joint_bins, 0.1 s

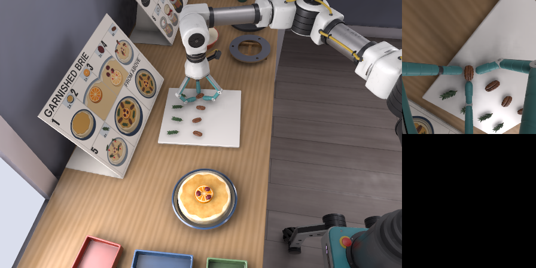R joints 102 61 -82 76 -93 95 96, 650 -405 -12, 0 0 -100, -16 99 0, 29, tips 0 -20 167, 18 10 168, -18 11 167. Torso joints 160. Camera 548 341 841, 8 -58 -81, -100 -8 -5

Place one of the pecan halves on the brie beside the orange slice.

128 128 128 128 128 128 128 30 128 129 128 126 127 128 129 128 128 128
